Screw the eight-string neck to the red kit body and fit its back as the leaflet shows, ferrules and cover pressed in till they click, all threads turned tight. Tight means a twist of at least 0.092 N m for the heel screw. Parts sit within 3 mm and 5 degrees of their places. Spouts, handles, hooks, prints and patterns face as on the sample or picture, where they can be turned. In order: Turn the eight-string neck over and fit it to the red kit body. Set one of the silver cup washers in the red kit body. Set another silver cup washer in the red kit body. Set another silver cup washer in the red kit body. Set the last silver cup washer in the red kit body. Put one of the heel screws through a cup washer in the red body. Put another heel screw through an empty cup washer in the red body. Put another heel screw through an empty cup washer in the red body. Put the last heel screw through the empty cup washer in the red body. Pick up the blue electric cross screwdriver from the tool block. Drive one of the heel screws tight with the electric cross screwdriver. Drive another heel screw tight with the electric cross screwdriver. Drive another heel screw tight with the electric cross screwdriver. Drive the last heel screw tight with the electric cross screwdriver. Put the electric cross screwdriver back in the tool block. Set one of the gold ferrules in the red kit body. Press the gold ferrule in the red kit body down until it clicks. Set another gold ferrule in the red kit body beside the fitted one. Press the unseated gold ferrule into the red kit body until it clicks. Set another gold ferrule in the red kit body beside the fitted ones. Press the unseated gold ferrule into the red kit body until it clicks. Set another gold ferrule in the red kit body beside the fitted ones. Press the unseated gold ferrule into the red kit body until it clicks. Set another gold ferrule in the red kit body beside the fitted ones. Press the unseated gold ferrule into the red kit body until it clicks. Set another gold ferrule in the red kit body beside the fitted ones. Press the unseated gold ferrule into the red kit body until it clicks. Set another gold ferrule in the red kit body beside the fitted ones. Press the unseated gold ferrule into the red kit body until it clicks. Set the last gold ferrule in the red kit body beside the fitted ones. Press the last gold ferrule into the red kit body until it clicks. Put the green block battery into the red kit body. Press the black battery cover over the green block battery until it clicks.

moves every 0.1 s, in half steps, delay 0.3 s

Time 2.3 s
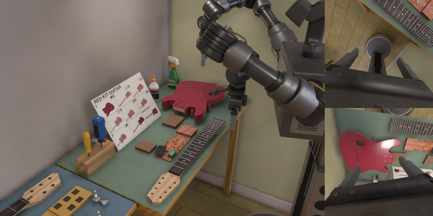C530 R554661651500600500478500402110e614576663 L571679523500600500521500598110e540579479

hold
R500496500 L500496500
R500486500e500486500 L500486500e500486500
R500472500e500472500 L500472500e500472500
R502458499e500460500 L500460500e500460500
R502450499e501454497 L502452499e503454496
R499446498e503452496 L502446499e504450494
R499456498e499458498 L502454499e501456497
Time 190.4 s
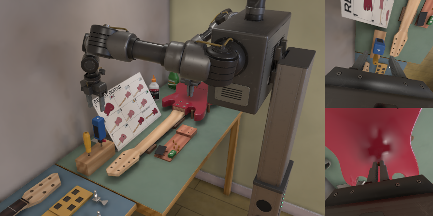C530 R539718661500600499585500448007e584608665 L424674544500600500585500448060e450582493

R539500602
R531500582
R521498558
R515500538
R507500518
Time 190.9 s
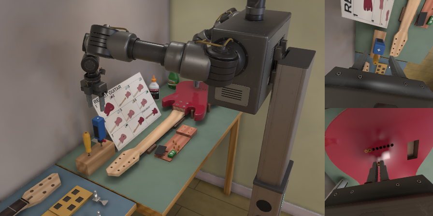C530 R551718691500600499585500448007e591608667 L424674544500600500585500448060e450582493

hold
hold
hold
hold
R501504499
R501510499
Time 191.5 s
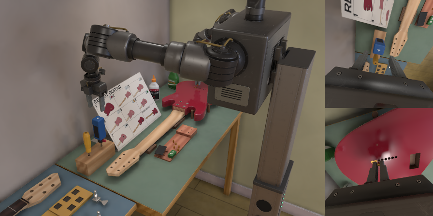C530 R553718698500600500585500448007e589609666 L424674544500600500585500448060e450582493

R501516499
R499518499
R499516499
R499512499
R500508500
R500504500
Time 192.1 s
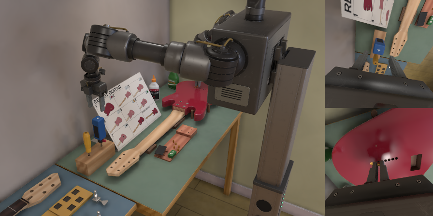C530 R553721698500600500585500448007e589611665 L424674544500600500585500448060e450582493

hold
hold
hold
hold
hold
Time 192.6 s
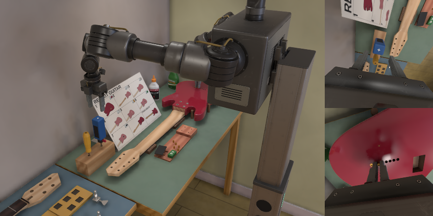C530 R553723698500600500585500448007e588613665 L424674544500600500585500448060e450582493

R501500499500500500510
R500500500500500500505
R500500500
hold
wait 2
R501498499
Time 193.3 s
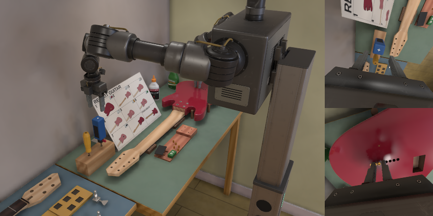C530 R553723698500600500585500448012e588613665 L424674544500600500585500448060e450582493

R500496500
R500494500500500500487
hold
hold
hold
R500502500
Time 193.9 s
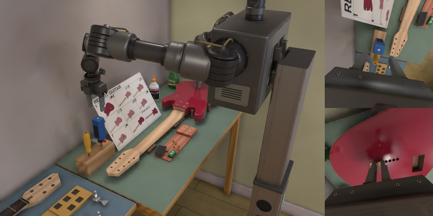C530 R553722698500600500585500448008e588612665 L424674544500600500585500448060e450582493

R500504500
R500510500
R500516500
R501520499
R501530499
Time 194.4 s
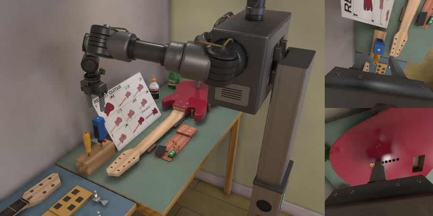C530 R553723698500600500585500448000e588613665 L424674544500600500585500448060e450582493

R501536499
R501542499
R501544499
R501542499
hold
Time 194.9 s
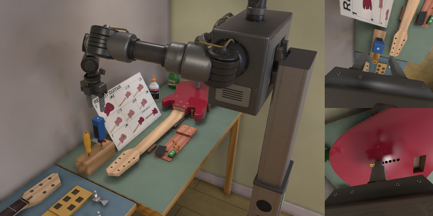C530 R553723698499600501585501448000e587614664 L424673543500600501585501448060e450582493

hold
R501538499
R501532499
R501522499
R501512499e499494499
R499498493
R496482484
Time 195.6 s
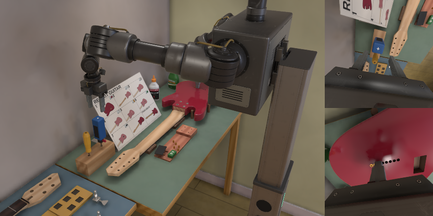C530 R553723698499600501585501448000e587614664 L424673543500600501585501448060e450582493

R492472466
R489470446501502501516
R482478422
R476486405500502500500
R471494391
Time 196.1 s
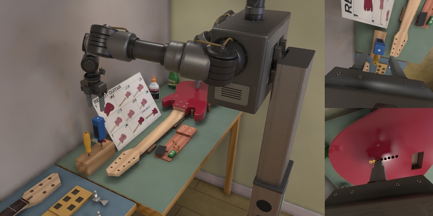C530 R552721695500600500585500448000e589610666 L424674545500600500585500448060e450582493

R467498378499502499500e483502497
R465500371e469506494
R467500370499502501500e460510491
R468500368499502501500e452512488
R468500368
